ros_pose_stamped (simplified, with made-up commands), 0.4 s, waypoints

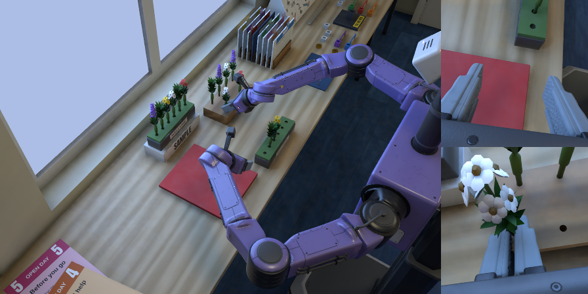R 727 -86 74, 70 5 -71, 7 -100 0, 9. L 516 158 147, 5 -69 -72, -100 -7 0, 68. Base. Camera 75 909 1225, 37 -54 -76, -82 -57 1
right_pose: {position: {x: 0.7266, y: -0.0857, z: 0.0742}, orientation: {x: -0.924, y: -0.032, z: -0.382, w: 0.012}}
right_gripper: {position: 0.0088}
left_pose: {position: {x: 0.5165, y: 0.1578, z: 0.1469}, orientation: {x: 0.677, y: -0.633, z: 0.275, w: 0.256}}
left_gripper: {position: 0.0681}
base: {forward: 0.0000, left: 0.0000, turn_left: 0.000}

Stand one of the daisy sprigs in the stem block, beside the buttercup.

right_pose: {position: {x: 0.7233, y: -0.0866, z: 0.1334}, orientation: {x: -0.924, y: -0.032, z: -0.382, w: 0.012}}
right_gripper: {position: 0.0071}
left_pose: {position: {x: 0.5163, y: 0.1577, z: 0.1470}, orientation: {x: 0.677, y: -0.633, z: 0.275, w: 0.255}}
